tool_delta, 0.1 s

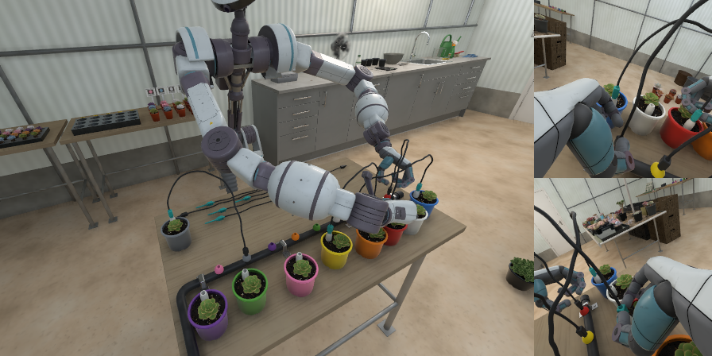R 384 526 612, 15 63 76, 98 2 -21, 0, tips 26 43 133, 28 72 135, 9 56 79. L 469 551 770, -38 68 -63, -84 3 54, 10, tips 24 -37 134, 26 -80 136, 8 -55 91. Base. Camera 637, -2 54 84, 100 3 0

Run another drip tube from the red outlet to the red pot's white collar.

R499500502500500500499t503526484i505477484m500500499 L501500504500500500493t500495500i500505500m500500501 B500500500
